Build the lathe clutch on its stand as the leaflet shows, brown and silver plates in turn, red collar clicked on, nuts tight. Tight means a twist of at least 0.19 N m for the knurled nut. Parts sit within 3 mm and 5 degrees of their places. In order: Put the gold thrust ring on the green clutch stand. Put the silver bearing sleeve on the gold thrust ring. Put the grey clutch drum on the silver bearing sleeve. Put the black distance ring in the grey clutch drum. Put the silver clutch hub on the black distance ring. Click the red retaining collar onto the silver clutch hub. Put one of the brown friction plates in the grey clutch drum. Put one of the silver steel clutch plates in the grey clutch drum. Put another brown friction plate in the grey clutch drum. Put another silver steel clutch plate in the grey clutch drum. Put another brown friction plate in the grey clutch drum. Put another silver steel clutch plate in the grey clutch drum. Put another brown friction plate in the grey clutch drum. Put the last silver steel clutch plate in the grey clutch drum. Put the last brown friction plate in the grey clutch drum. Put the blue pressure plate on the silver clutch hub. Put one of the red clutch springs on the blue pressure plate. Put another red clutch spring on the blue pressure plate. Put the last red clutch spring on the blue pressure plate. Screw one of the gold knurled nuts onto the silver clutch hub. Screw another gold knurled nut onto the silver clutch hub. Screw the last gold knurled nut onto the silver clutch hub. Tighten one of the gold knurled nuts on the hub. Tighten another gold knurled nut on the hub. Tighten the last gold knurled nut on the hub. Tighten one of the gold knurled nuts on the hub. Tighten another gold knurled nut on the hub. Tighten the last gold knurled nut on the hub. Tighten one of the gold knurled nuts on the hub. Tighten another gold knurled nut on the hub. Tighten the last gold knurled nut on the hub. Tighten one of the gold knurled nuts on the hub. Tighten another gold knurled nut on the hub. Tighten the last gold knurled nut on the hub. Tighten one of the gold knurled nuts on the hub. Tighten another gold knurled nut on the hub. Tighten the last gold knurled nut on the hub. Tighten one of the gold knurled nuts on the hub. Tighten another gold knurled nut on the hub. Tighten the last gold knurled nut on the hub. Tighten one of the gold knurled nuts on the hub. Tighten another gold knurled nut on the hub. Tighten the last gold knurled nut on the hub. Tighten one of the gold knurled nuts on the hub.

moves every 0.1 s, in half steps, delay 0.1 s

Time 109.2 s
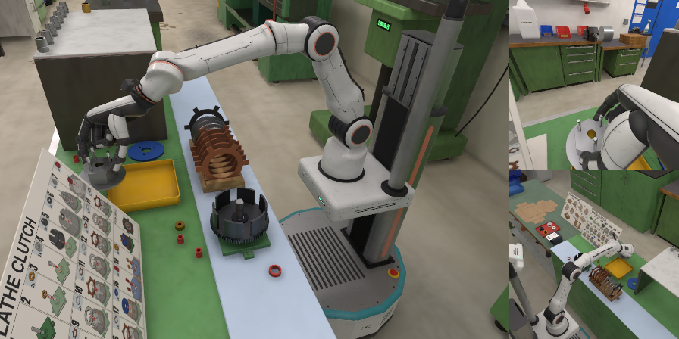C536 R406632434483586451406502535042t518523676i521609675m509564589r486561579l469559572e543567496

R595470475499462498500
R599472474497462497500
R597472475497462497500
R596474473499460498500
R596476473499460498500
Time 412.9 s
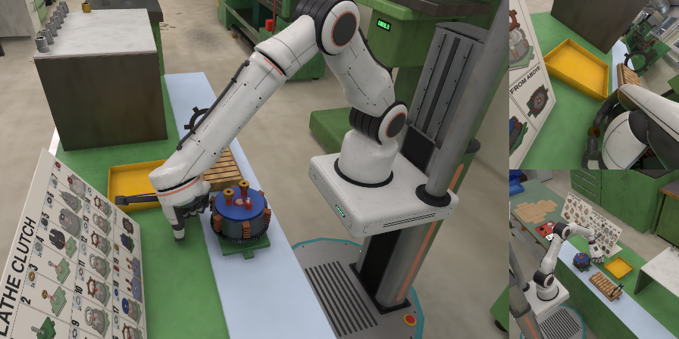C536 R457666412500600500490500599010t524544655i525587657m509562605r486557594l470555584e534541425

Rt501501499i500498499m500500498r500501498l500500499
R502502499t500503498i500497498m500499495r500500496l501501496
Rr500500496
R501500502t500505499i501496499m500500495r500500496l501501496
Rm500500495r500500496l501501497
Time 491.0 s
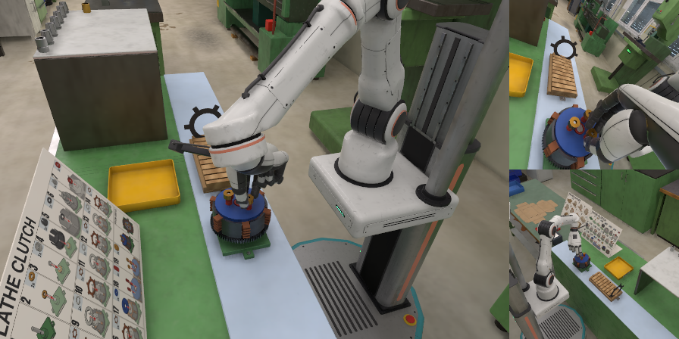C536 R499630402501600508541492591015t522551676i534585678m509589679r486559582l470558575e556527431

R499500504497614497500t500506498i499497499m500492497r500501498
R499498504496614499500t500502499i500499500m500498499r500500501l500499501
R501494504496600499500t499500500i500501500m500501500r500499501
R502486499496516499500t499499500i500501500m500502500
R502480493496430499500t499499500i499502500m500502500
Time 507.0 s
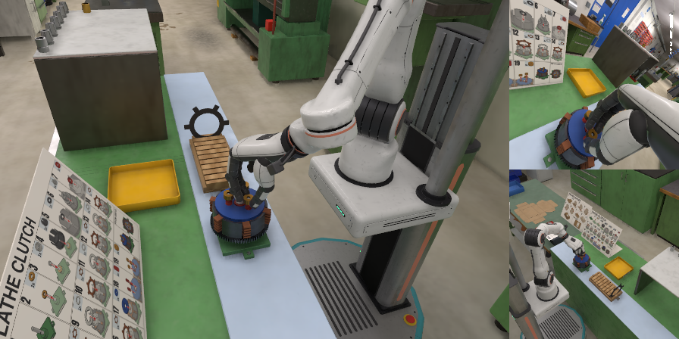C536 R500630402493600504434492575015t521549676i533583677m509587679r486558587l469557579e579517452

R494504500501614497500t503513496m499489495r500501497l500501498
R492504503499616498500t503513496i499496499m498487495l500501498
R494500506497616499500t502514496m499485494r499501497l500501498
R494500506497616499500i499495498m499484494r499501497l500501498
R496500508497616499500l500501498
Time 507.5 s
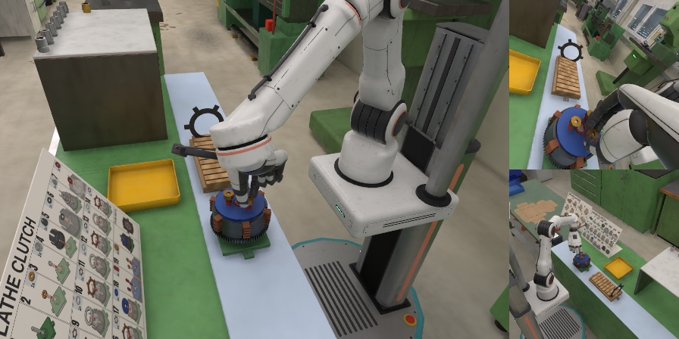C536 R499630402500600508534492594014t522551676i533583677m509589679r486559583l469558575e557526431

R498500507497614499500t501513496m499487495r500501498
R500498506496616499500t500506499i500498500m500494498r500501500
R500498506496610499500t499500500i500500501m500501500r500500501l500499501
R503490501496544499500t499499500i500501500m500501500
R502480493496450499500t499498500i500501500m500501500
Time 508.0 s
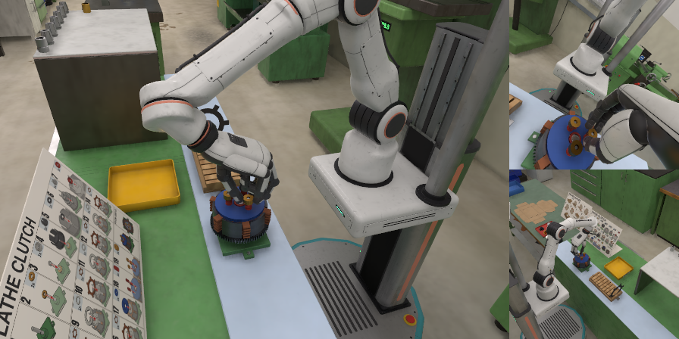C536 R499630403507600503599493513015t522550676i534584678m509590679r486560581l469559574e545529438

R504480488498398501500t500498499i500502499m500501499
R506486492500386500500t500497500i500503500m500503500
R505492496502384499500t500496500i500503500m500501499r500497504l501500502
R506496500503384501500t500496501i500503501m500499500r500497505l502497505
R506498500503384501500m500498499r500496505l502497505
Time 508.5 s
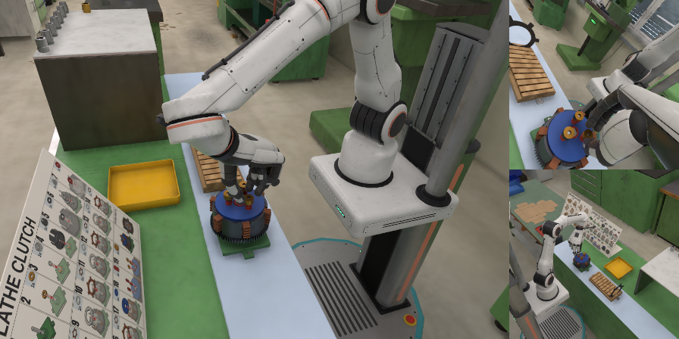C536 R499626402504600505560494580022t522546676i534587677m509592679r486559583l468558575e553527432

R507498502503384501500r500498504l500499503
R508500504501382502500t500499500i500501500r500500503l500500502
R508504504501384502500t500502500i500499500m500499500r500502506l501500505
R504508505501390502500t500505500i500495500m500495500
R502514506501396502500
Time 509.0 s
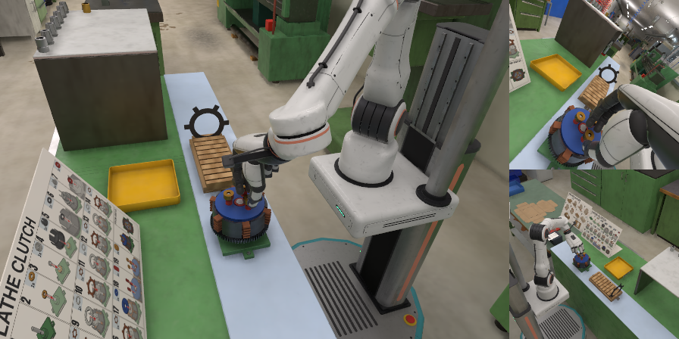C536 R500628402496600506455493589025t521543677i534590678m509590678r486556591l470556582e575518445

R504514505499440503500t500501500i500499500m500499500l500500501
R503508501499522503500t500506498i499498499m500498499r500500499l500500499
R501504496500584500500t501515495i499493497m500494497r500500496l500500496
R498504494500608500500t502522492i498489496m499490495l501500496
R496504499500614500500t504524492i498487496m498486494r500500496l501501496
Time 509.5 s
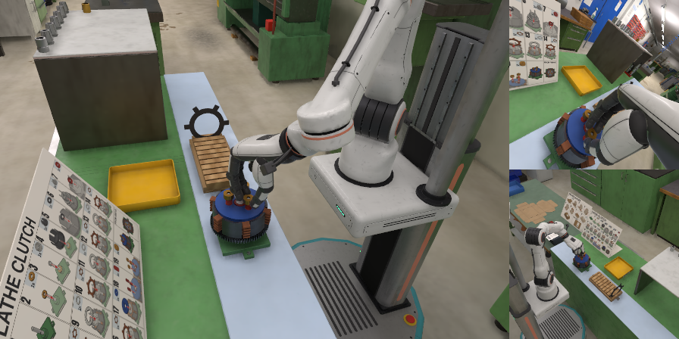C536 R500630402494600505441492580016t521549676i533585678m510588678r486557592l470556583e578518449

R494504502499614498500t504526490i497486495m498484493r500500496l501501496
R494500502499616496500t504527490i497485495m499483493r500500496
R495500504499616496500m500485493r500501496l500501497
R495500504497616499500t502525490r500501496l500501497
R497500503497614499500t501524491i498486495m500487494r500501496l500501497
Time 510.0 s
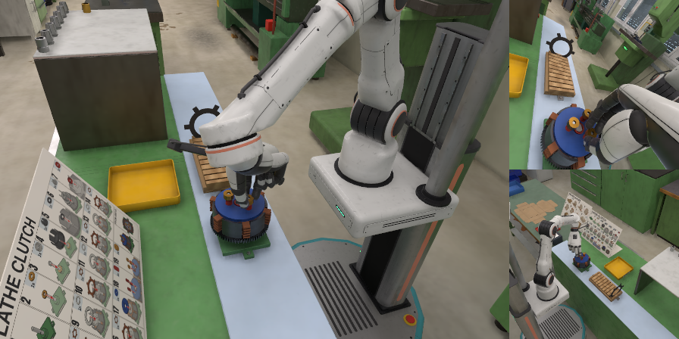C536 R499630402501600508545492589014t523551675i533585678m508587677r486557586l470557577e555527431

R498498505497614499500t501516495i499490497m500491497r500500498l500500499
R499498504497614499500t500504499i499497499m500498499r500500502l500500501
R501492504496584499500t500499500i499501500m499500500l500499502
R503480501496496499500t499499500i499501500m499501500r500500502
R502474499496418499500t500499500i500501500m500501500
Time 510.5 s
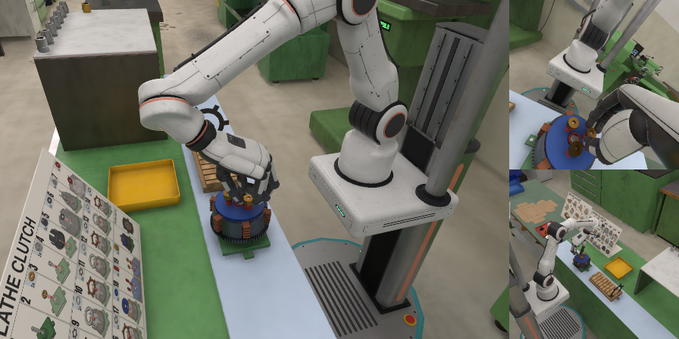C536 R499630403508600503599492509017t523550676i534587678m509588678r486558585l469557576e545529438

R500478506498388501500t500498500i500502500m500502500
R498488518503384501500t499496500m501501500r500500503l501500502
R497494528503382501500t499495501i500502500m500501500l500500504
R498496532503384501500r500500503l500500504
R497496535504386501500m500501500r499500503l500500504
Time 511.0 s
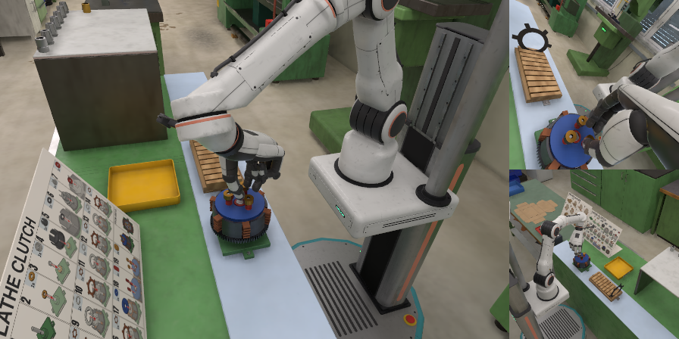C536 R498626406503600505550494586022t522546676i533589678m509589678r486557587l470557579e556525434

R497498533505384502500t500499500r499500503
R501502527503384503500r500500503l500500502
R503508520501388502500t499504500i500496500m500497500r500500504l501499502
R503516514503398501500i500495500m500495500l501499502
R501520508503404503500t499504500i500495500
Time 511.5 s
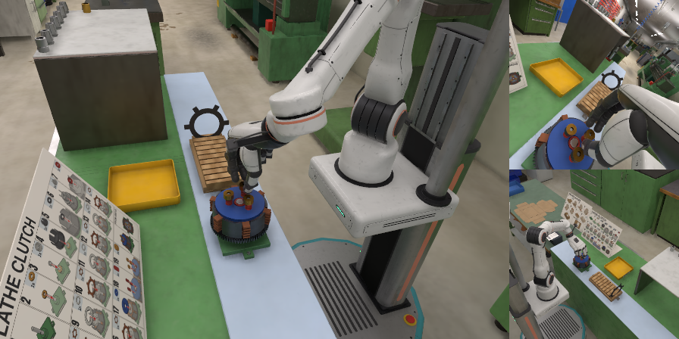C536 R497627413496600504448494585023t522545676i533589678m509590678r486557592l469556583e580517454

R501514504501432504500t500503499i500498499m500499499r500500499
R503506501499470503500t501506498i500498499m500498499r500500497l500500498
Rt500509498i500497499m500496499r500500496l500500496
Ri499496499m500495499r500500496
Rt500509498i499496499m500494498r500501496l501501497
